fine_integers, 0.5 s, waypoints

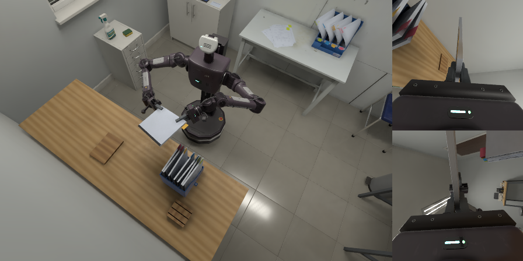R 553 -105 1111, 30 84 46, 5 46 -88, 9. L 626 67 1205, 76 -59 -27, -5 -46 89, 9. Base. Camera 1116 398 2256, -41 -18 -89, -46 89 3
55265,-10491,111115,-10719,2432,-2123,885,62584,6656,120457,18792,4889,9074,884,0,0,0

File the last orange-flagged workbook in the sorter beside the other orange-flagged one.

55248,-10461,111262,-10593,2333,-2197,3585,62536,6638,120500,18785,4844,9125,0,100,4,2
